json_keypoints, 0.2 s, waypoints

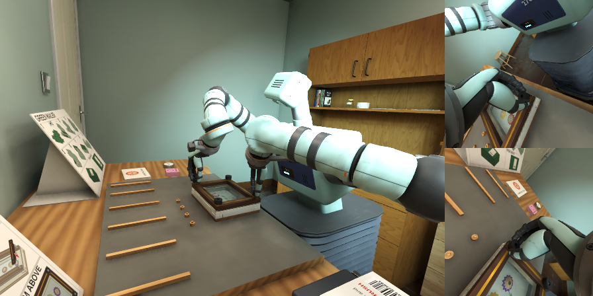R 530 -40 900, 0 1 -100, 13 -99 -1, 15, tips 11 25 104, 20 52 105, 5 53 105. L 404 116 900, 0 0 -100, 41 91 0, 14, tips 13 -25 104, 20 -52 105, 6 -53 105. Base. Camera 749 594 1131, -43 -88 -19, -90 43 5
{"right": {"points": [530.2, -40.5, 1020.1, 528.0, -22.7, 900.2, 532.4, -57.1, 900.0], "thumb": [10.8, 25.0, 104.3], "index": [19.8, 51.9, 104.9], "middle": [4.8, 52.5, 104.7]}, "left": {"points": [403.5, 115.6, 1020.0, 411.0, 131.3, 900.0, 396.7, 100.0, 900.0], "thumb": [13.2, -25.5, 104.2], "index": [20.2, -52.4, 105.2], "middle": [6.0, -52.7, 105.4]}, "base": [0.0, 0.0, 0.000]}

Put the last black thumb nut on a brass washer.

{"right": {"points": [530.1, -40.0, 1019.0, 533.4, -30.0, 899.1, 526.9, -49.1, 899.0], "thumb": [12.1, 36.2, 101.3], "index": [18.7, 46.4, 103.2], "middle": [4.7, 48.1, 103.0]}, "left": {"points": [404.5, 116.0, 1018.4, 412.4, 122.1, 898.4, 396.8, 109.4, 898.4], "thumb": [13.8, -35.9, 101.2], "index": [19.1, -44.0, 103.1], "middle": [5.8, -46.7, 103.3]}, "base": [0.0, -0.2, 0.000]}
